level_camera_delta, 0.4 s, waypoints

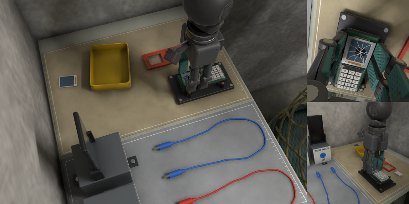R 92 606 412, 0 100 -1, -31 0 95, 45. Base. Camera 656, -1 87 49, 100 1 0

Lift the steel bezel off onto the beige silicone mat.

R500503500500500500500 B500500500
